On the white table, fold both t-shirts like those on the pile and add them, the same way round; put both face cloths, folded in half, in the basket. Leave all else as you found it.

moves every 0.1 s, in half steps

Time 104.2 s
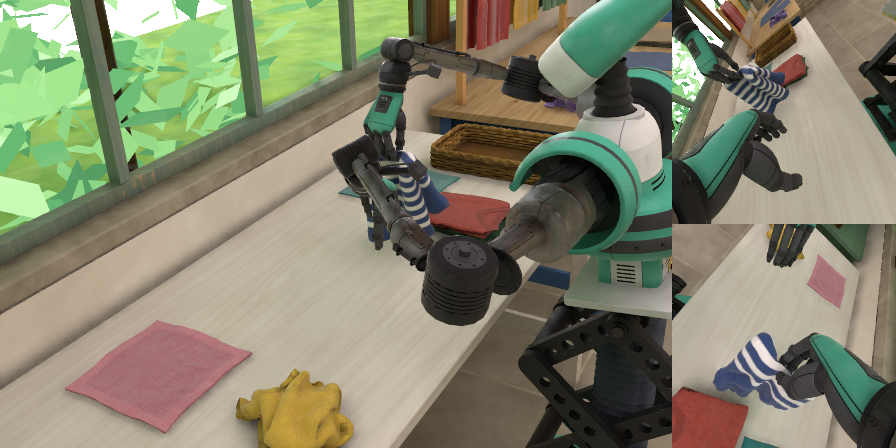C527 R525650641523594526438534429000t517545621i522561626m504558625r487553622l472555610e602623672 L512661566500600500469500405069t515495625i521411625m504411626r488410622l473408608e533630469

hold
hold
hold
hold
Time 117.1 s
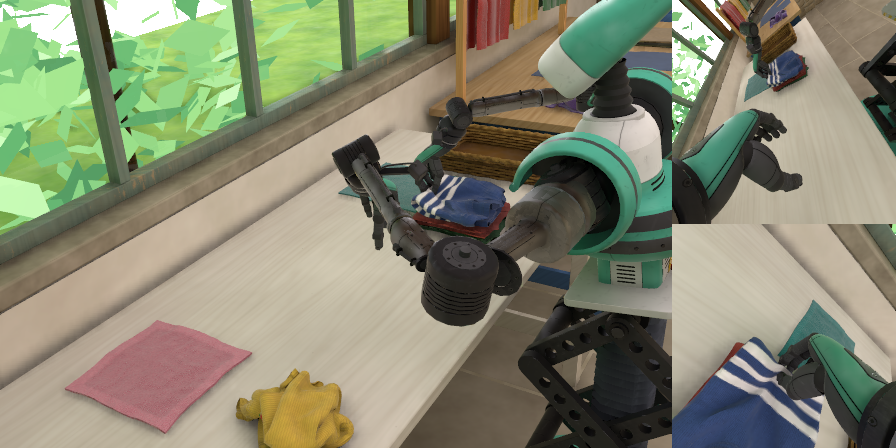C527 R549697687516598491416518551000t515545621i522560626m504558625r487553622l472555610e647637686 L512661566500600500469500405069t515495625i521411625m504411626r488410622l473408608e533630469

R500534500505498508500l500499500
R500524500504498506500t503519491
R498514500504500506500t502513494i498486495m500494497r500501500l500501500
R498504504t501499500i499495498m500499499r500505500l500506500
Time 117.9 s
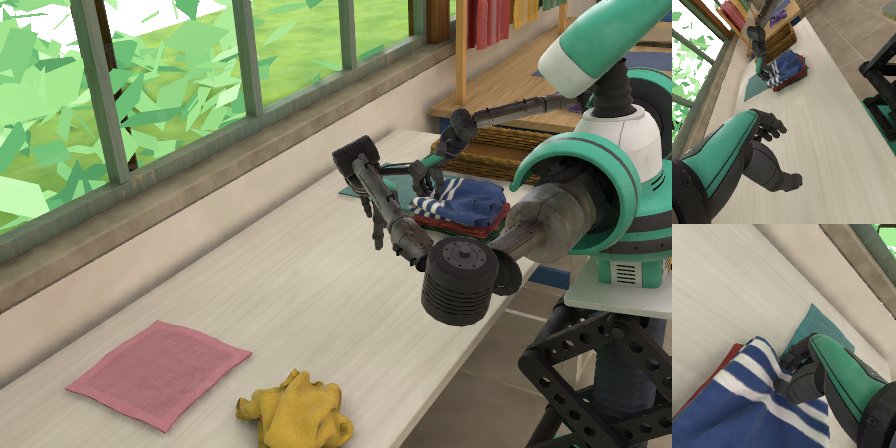C527 R548702689509600495414510551016t515531625i521562625m504562625r487563622l473564609e649639686 L512661566500600500469500405069t515495625i521411625m504411626r488410622l473408608e533630469

R496500504502500504500t500487500i500506500m500506500r500506500l500506500
R496500502502500504500t500493500i500502500m500501500r500502500l500502500
R494498504502500504500t500490499i500506500m500506500r500507500l500506500
R492496503504500504500t500495500i500503500m500503500r500503500l500503500
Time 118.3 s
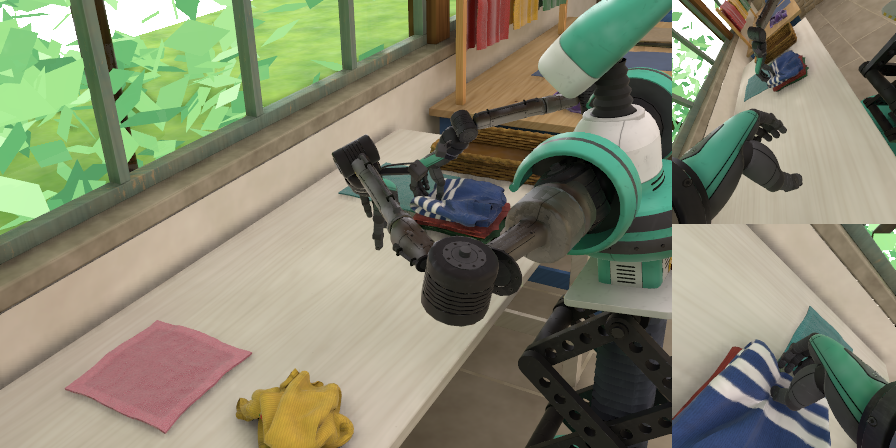C527 R546702689506600497414507551031t515521624i521567625m504567626r487568622l473569609e649639686 L512661566500600500469500405069t515495625i521411625m504411626r488410622l473408608e533630469

R490494505504500506500t500492499i500507500m500507500r500506500l500507500
R490494505
Rt500501500
Rt500505501i500501500
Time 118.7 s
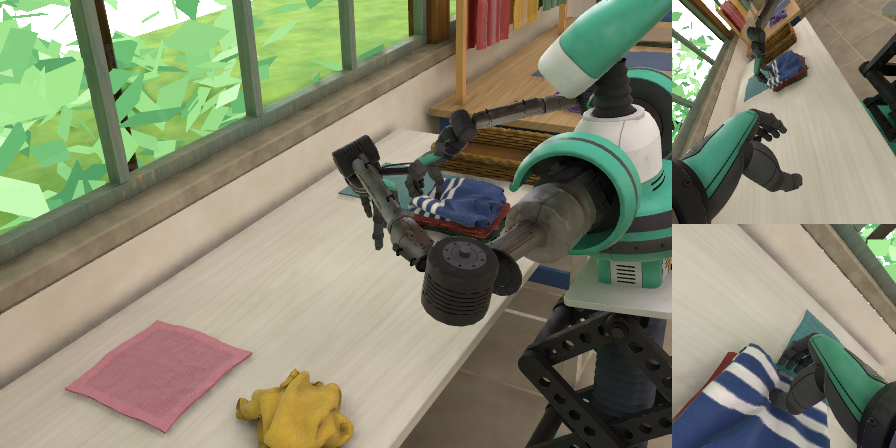C527 R545701690504600498414504551040t515517624i521572625m504572626r487572622l473575609e649639686 L512661566500600500469500405069t515495625i521411625m504411626r488410622l473408608e533630469

R500498500
hold
hold
hold
R496486504i500501500m500501500r500501500l500501500
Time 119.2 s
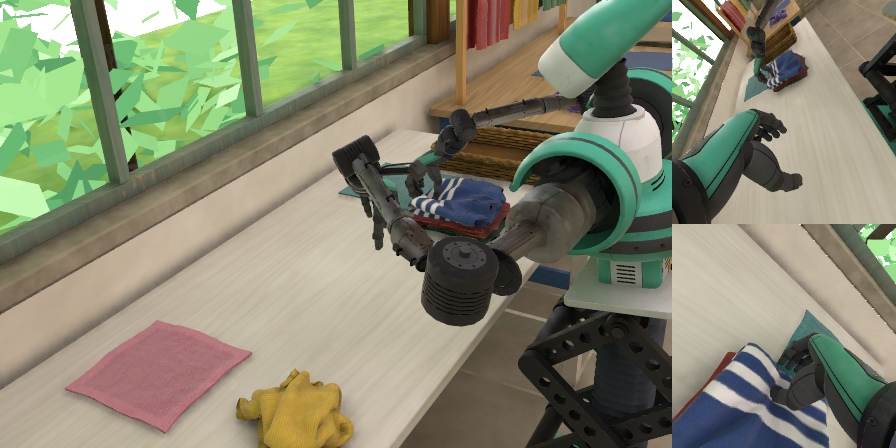C527 R545701690504600498414504551037t515521625i521572625m504573626r487572622l473575609e649639686 L512661566500600500469500405069t515495625i521411625m504411626r488410622l473408608e533630469

R492470507t500498500i500502500m500502500r500502500l500502500
R491452511
R497444514
R507442514498500498500e504476502
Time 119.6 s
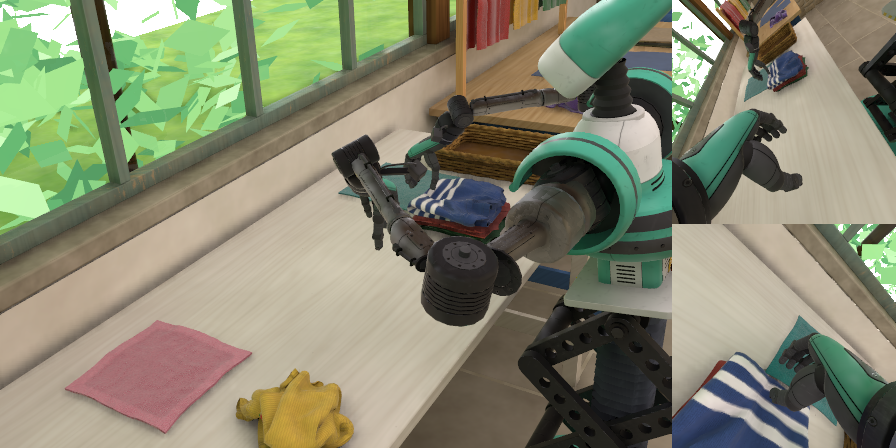C527 R543691693504600498414504551040t515519625i521574626m504574626r487574622l473577609e648637686 L512661566500600500469500405069t515495625i521411625m504411626r488410622l473408608e533630469

R515446515496500494500
R527448518497500492500
R537452518497500492500
R549454519496500494500
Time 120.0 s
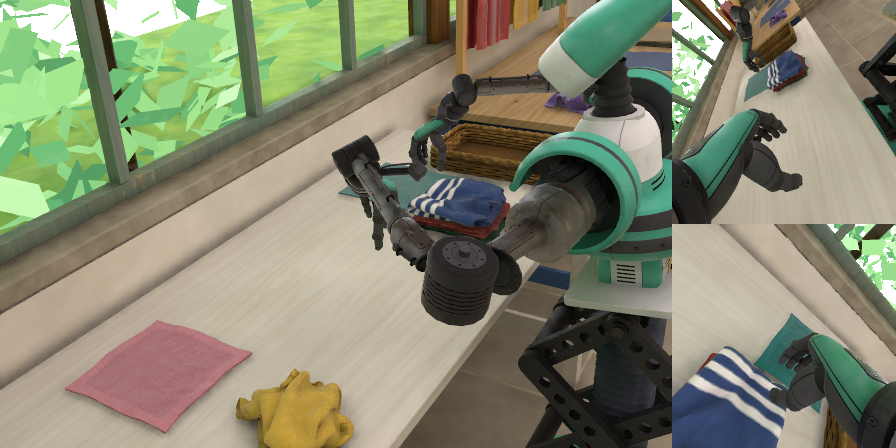C527 R550681696508600496414510551040t515519625i521574626m504575626r487574622l473577609e651633686 L512661566500600500469500405069t515495625i521411625m504411626r488410622l473408608e533630469

R555458519494500494500
R551468515496500494500
R539478510
R522488505498500498500
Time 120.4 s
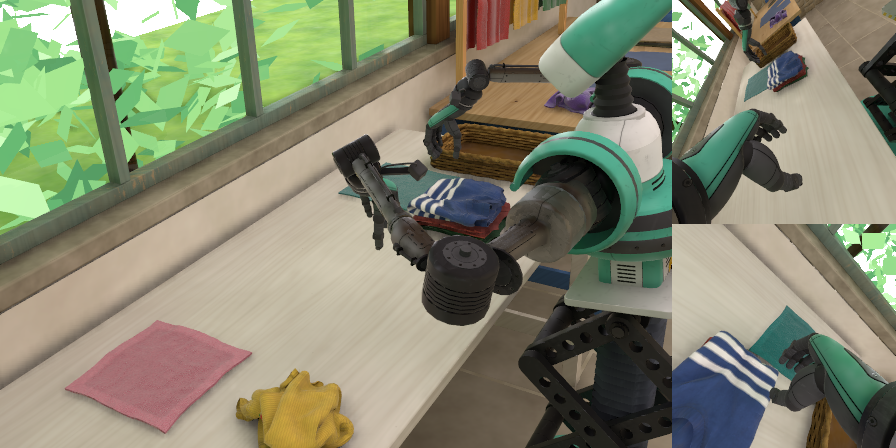C527 R559675699511599494415513551040t515519625i521574626m504575626r487574622l473577609e659630685 L512661566500600500469500405069t515495625i521411625m504411626r488410622l473408608e533630469

hold
hold
hold
hold
hold
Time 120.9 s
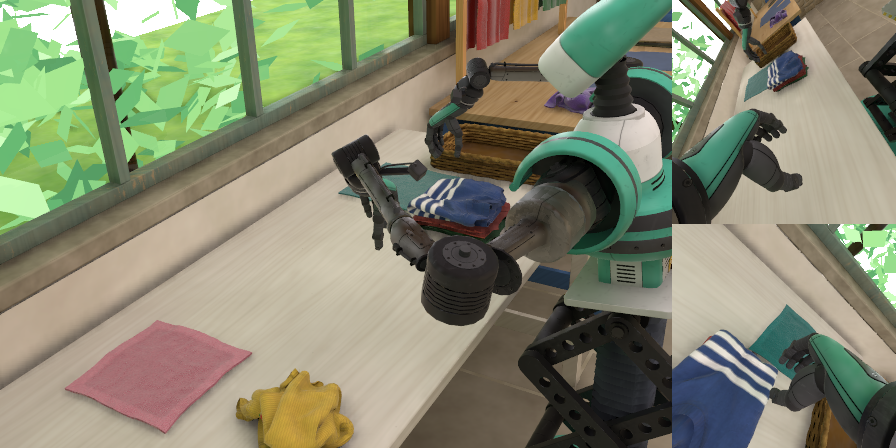C527 R559675699512599493415514551040t515519625i521574626m504575626r487574622l473577609e660630685 L512661566500600500469500405069t515495625i521411625m504411626r488410622l473408608e533630469

R514498495t500497500i500503500m500503500r501503500l500503500
R529494490t500498500i500502500m500502500l500502500
R547490483502500502500t500493500i500507500m500507500r500507500l500507500
R557488480t500499500i500501500m500501500r500502500l500501500
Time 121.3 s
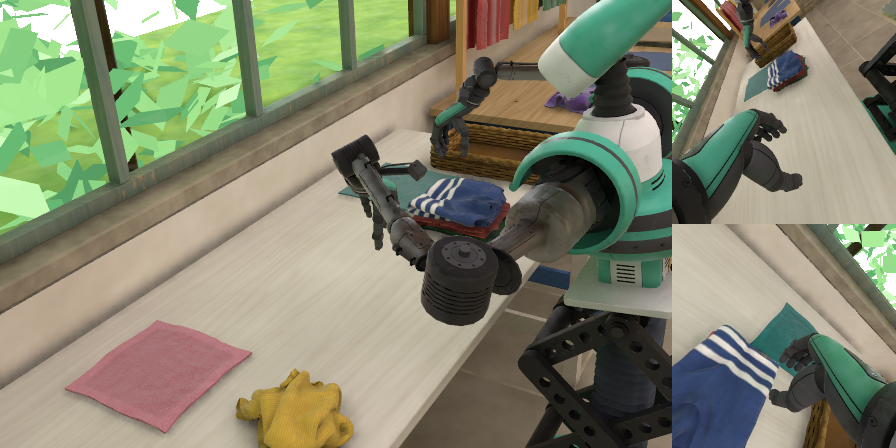C527 R564674697511599493415513551047t515516625i521578626m504578626r488578622l473580609e665629684 L512661566500600500469500405069t515495625i521411625m504411626r488410622l473408608e533630469

R563486478502500502500t500494500i500506500m500505500r500506500l500506500
R562486478502500502500t500498500i500501500m500501500r500502500l500501500
R549490481t500493500i500507500m500507500r500507500l500507500
R535494486500500502500t500492500i500508500m500508500r500508500
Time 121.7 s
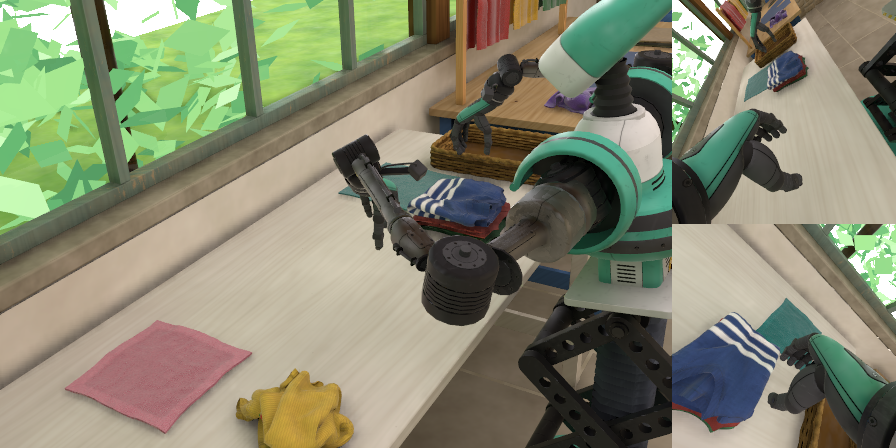C527 R576671693509599495415510551056t514511625i521582626m504582626r488583622l473586610e678627679 L512661566500600500469500405069t515495625i521411625m504411626r488410622l473408608e533630469

R516498493
R506500498l500503499
hold
hold
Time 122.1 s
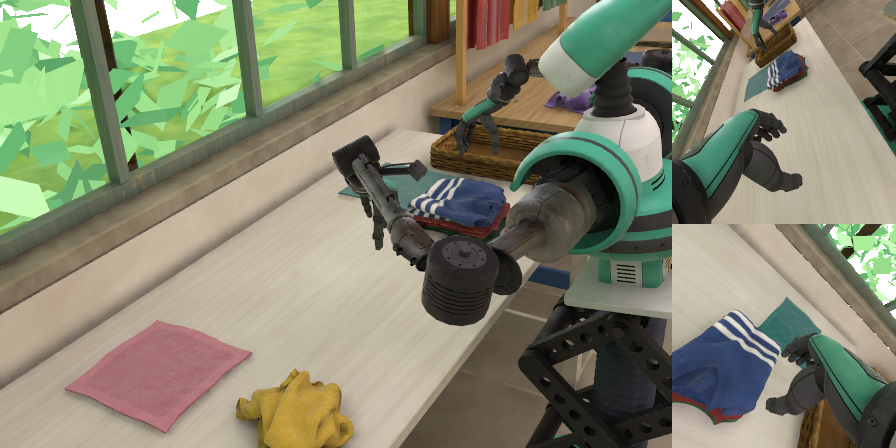C527 R579671692509599495414510551069t514505625i521589626m504589626r488590622l472591609e681626678 L512661566500600500469500405069t515495625i521411625m504411626r488410622l473408608e533630469

hold
B499504500
R500498500 B496512500
B493521500
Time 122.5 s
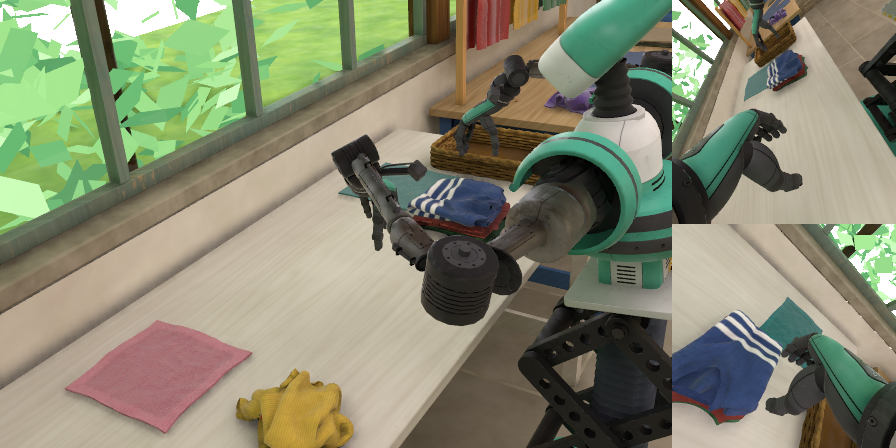C527 R578672690509599494415510551070t514504625i521589626m504589626r488590622l472592608e680626676 L511661565500600500469500405069t515495625i521411625m504411626r488410622l473408608e532630467

B490529500
B487536500
B485542500
B484547500
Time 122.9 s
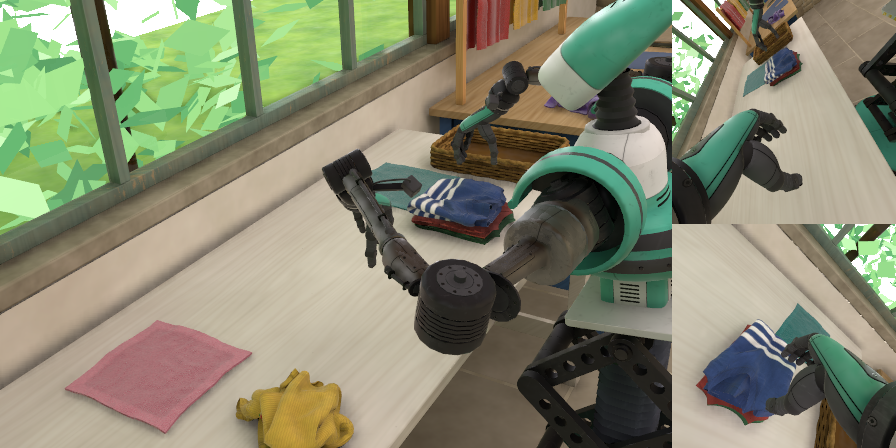C527 R574671674509599495415510551070t514504625i521589626m504589626r488590622l472592608e676626662 L507661548500600500469500405069t515495625i521411625m504411626r488410622l473408608e529630453

B483550500
B482551500
B482550501
B483548501
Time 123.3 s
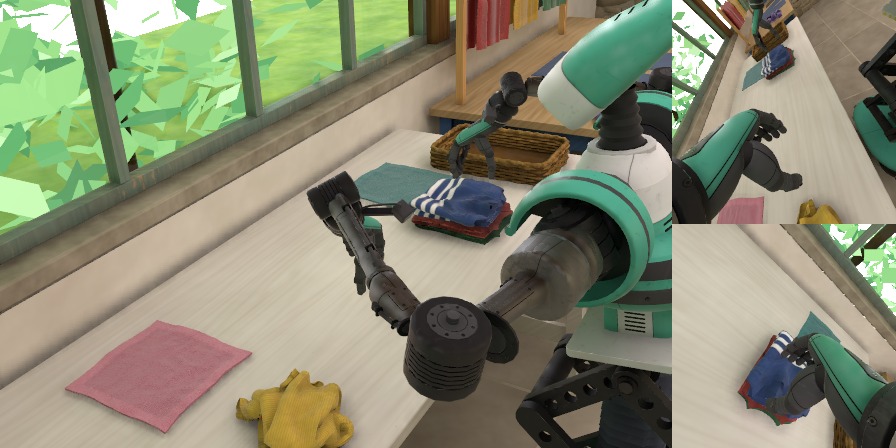C527 R568671652509599495414510551070t514504625i521589626m504589626r488590622l472592608e671626640 L502661526500600500469500405069t515495625i521411625m504411626r488410622l473408608e524630432

B484545500
B486541500
B488535500
B491527500
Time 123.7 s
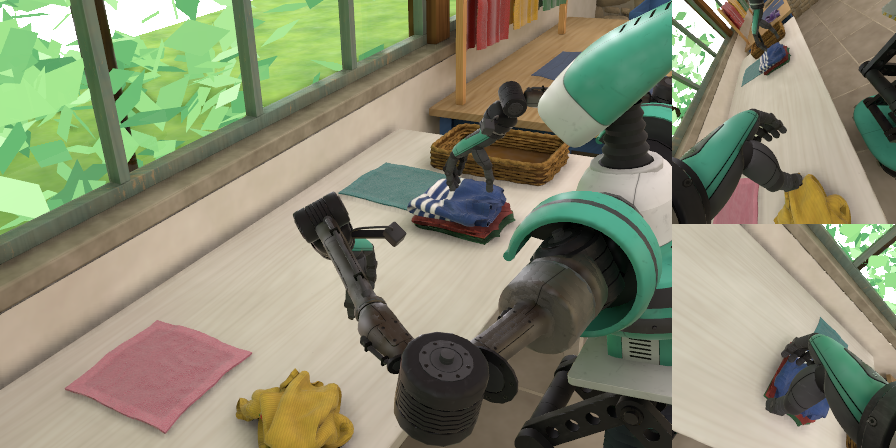C527 R564671635509599495414510551070t514504625i521589626m504589626r488590622l472592608e667626623 L498661509500600501469501405069t515495625i521411625m504411626r488410622l473408608e519630414

B493518500
B497509500
hold
hold
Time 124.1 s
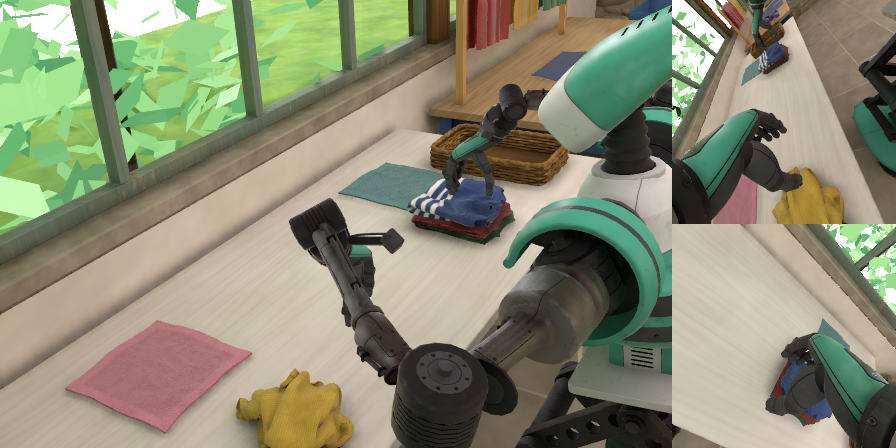C527 R564671632509599495414510551070t514504625i521589626m504589626r488590622l472592608e665626618 L497661506500600500469500405069t515495625i521411625m504411626r488410622l473408608e518630409

hold
hold
hold
hold
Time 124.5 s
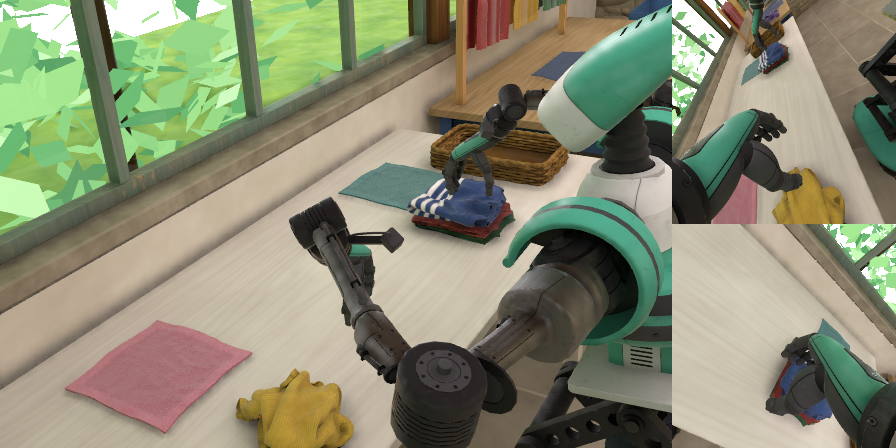C527 R564671632509599495414510551070t514504625i521589626m504589626r488590622l472592608e665626618 L497661506500600500469500405069t515495625i521411625m504411626r488410622l473408608e518630409

hold
R498500500t501499500l500499500
R485500485500498500500t501500500m500499500r500499500 L496500496500498500500
R470500466500494502500t501505500i500497500m500498499r500498500l500499500 L493500490500494500500r500501500l500501500
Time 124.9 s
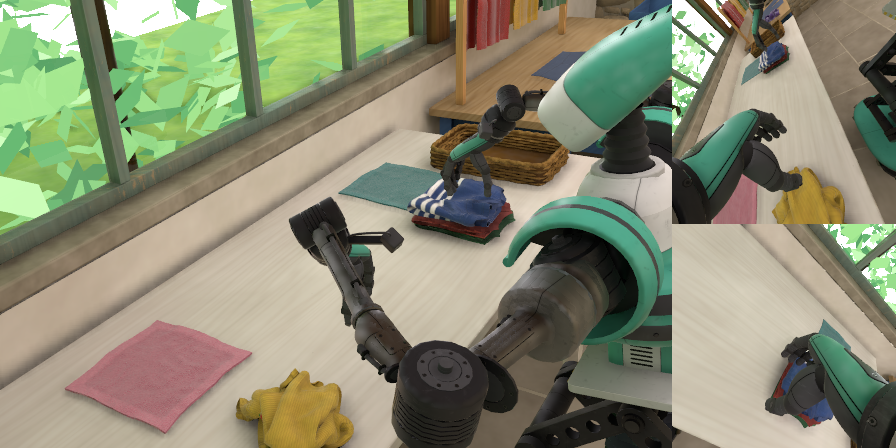C527 R562671630509599495414510550070t515504625i521589626m504589626r488590622l473591608e664626619 L497661506500600500470500405069t515495625i521411625m504411626r488410622l473408608e518630409

R453500447502492502500t500499500i500501500m500500499 L489500483500490500500t500495500i500503500m500501500
R442500438502490504500t500504500i500497500m500498500r500498500l500498501 L487500479500488500500t500498500i500502500m500502500l500501501
R436500432502490504500t500500499i500499500 L485500477500488500500t500497500i500502500r500502500
R436500430500490504500t500503500m500499500r500498500l500498501 L485500477500488500500t500501500m500502500l500502501
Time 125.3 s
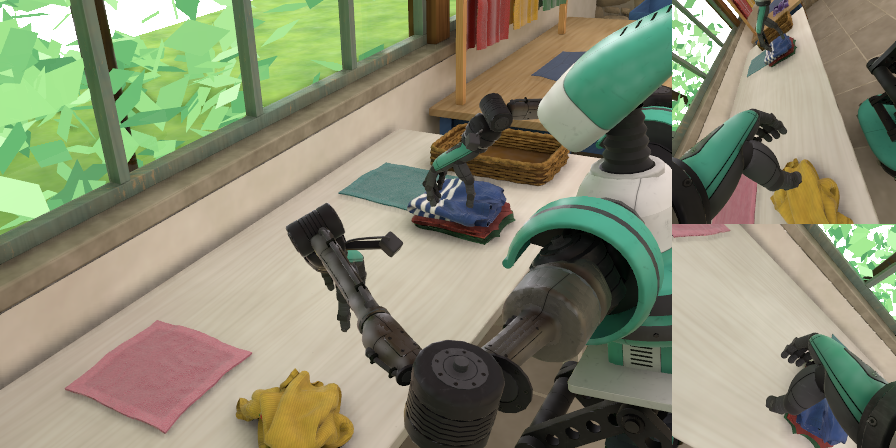C527 R550671618507600497411508544064t515507624i521587626m504586625r488587622l472589609e654629623 L494661502500600500477500403064t515492625i521413625m504412626r488412622l473411609e522627406

R438500430500488504500t500511500i500494500m500496500 L485500479500486500500t500501500
R438502430502488502500t500501500i500501500m501500500r500497500l500498500 L485500479500486500500r499502500l500501500
R440504430502490502500t500504500i500498500m500498500e421508511 L485500477500488500500t500496500i500503500
R440504430502490504500t500498500i500501500m500499500l500500499 L485500477500488500500t500499500i500502500m500502500l500499500
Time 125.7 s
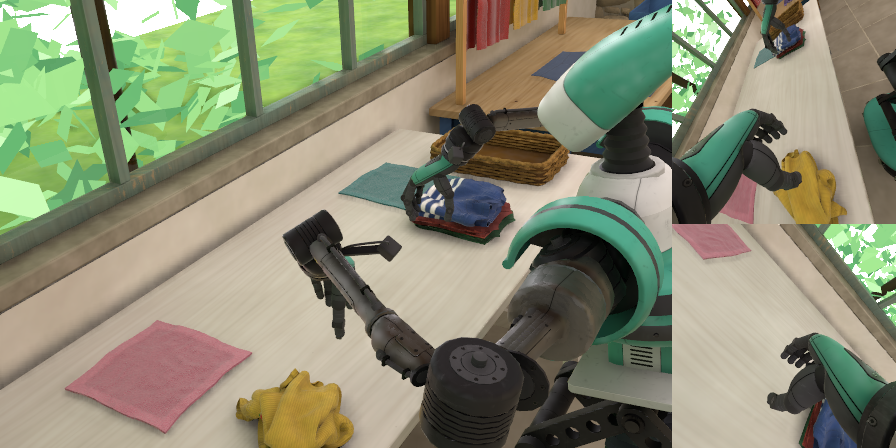C527 R537672604506600498407506537058t515512625i521585626m504585625r488585622l473587609e639632626 L491661497500600500486500401062t515491625i521415625m504413626r487414622l473412609e526625403

R442502432502490504500t500504500i500497500r500499500l500499500 L485502477500486500500t500497500i500502500r500501500l499500500
R444504432500488504500t499500500i500499500m500498500r500498500 L485502479500486500500t500493500i500504500m500503500r500502500l500502500
R444506432500488504500t500501500m500499500l500498500 L485500479500488500500t500499500i500501500m500501500l500502500
R444506432500488504500t500506500i500497500m500497500r500497500l500497500 L483498479500488500500t500495500i500504500m500502500r500502500l500501500
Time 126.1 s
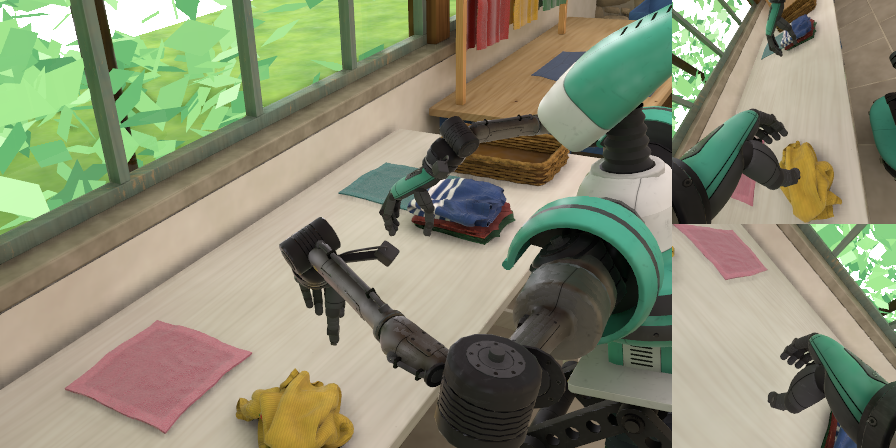C527 R527673592503600498405504530055t515513625i521584626m504583625r488583622l473585609e623634626 L488662493500600500495500400055t515487625i521418625m504416626r487415622l473414609e530622400

R446506433502490504500t500500499i500500499m500499500e425506485 L485500477500488500500t500502500i500499500
R446506433502490504500t500504500i500497500m500498500r500498500l500498500e427502483 L485500477500486500500t500501500i500501500m500501500r500501500l500501500
R446506433502490504500t500498500i500497500m500498500 L485500477500486500500i500499500m500501500
R448508433500488504500t500499500i500497500m500497500r500498500l500498500 L485500479500486500500t500500499r500502500l500501500
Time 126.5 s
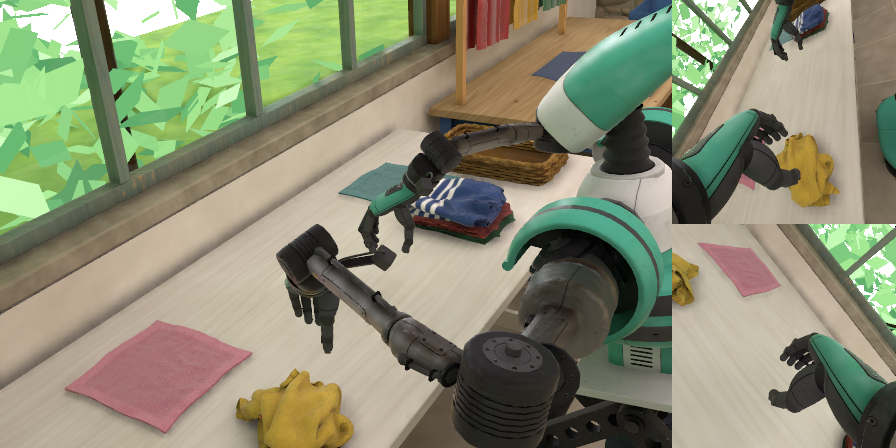C527 R514674576501600500403501522049t515516625i521580625m504580625r488581622l473582609e608635623 L484662488500600500505500400055t515488625i521418625m504417626r487417622l473415609e533619398

R450512433500484506500t500502500m500499500 L485500479500488500500t500495500i500502500m500502500l500501500
R452518433500482508500t500501500i500498500m500498500r500498500l500498500 L485500479500488500500t500499500i500501500l500502500
R452528435501480508500t500503500i500498500m500499500 L485500477500488500500t500496500i500503500m500502499
R452536435501478508500t499500500m500498500r500498500e454516469 L485500477500486500500t500501500i500501500m500501500r500502500
